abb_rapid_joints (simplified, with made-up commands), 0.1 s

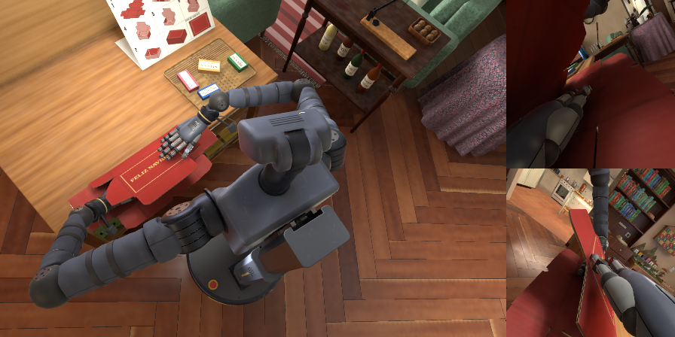R joints 62 30 -82 107 99 -42 -41, 380 79 859, -7 34 -94, -18 92 35, 29, tips 56 104 74, 26 143 96, 4 154 102, -17 145 98, -40 120 88. L joints 31 81 -78 97 167 -42 -119, 352 306 732, 6 -42 -90, -36 83 -41, 29, tips 56 -104 74, 27 -144 97, 4 -152 104, -18 -144 98, -40 -122 86. Torso joints 644. Base. Camera -81 271 1917, 24 -32 -91, -52 -84 16
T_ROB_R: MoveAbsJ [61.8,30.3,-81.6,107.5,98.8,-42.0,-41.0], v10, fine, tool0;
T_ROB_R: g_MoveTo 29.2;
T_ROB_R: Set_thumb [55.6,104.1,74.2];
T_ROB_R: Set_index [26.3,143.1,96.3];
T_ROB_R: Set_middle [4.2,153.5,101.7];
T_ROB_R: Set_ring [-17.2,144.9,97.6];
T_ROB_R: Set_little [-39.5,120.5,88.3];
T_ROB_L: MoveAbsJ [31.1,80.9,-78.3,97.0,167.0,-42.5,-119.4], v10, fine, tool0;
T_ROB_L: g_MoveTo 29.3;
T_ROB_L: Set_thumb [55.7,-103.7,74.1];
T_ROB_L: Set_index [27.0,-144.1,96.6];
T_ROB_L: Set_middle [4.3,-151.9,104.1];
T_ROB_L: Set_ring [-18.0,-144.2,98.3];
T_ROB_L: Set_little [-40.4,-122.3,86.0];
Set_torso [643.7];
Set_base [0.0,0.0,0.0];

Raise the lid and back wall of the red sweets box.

T_ROB_R: MoveAbsJ [63.8,28.3,-80.1,103.6,102.2,-44.5,-43.0], v200, fine, tool0;
T_ROB_R: g_MoveTo 30.0;
T_ROB_R: Set_thumb [57.6,103.2,74.7];
T_ROB_R: Set_index [26.6,143.5,96.8];
T_ROB_R: Set_ring [-17.2,144.8,97.7];
T_ROB_R: Set_little [-40.2,122.9,85.1];
T_ROB_L: MoveAbsJ [32.6,79.9,-79.9,96.5,164.2,-41.3,-113.5], v80, fine, tool0;
T_ROB_L: g_MoveTo 26.0;
T_ROB_L: Set_thumb [55.1,-104.0,74.5];
T_ROB_L: Set_index [27.0,-144.2,96.6];
T_ROB_L: Set_middle [4.4,-148.5,106.4];
T_ROB_L: Set_ring [-16.1,-131.7,110.3];
T_ROB_L: Set_little [-40.8,-117.0,90.8];
